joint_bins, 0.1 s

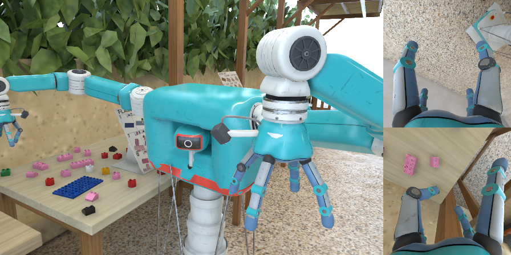R joints 76 94 -73 70 104 -89 -2, 447 -626 159, 0 1 -100, 100 -8 0, 48, tips 0 -31 123, 93 0 112, 0 31 123, -93 0 112. L joints 65 88 -29 103 -76 115 -54, 403 434 275, 0 0 -100, 0 -100 0, 126, tips 0 73 123, 73 0 123, 0 -73 123, -73 0 123. Torso joints 322. Base. Camera 781 590 482, -74 -63 -24, -65 76 1

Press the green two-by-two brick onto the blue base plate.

122 121 127 109 129 133 125 97 128 128 128 128 128 128 128 128 128 128 128 128 128 128 128 128 128 128 128 255 128 128 128 128 128 128 128 128 128 128 128 128 128 128 128 128
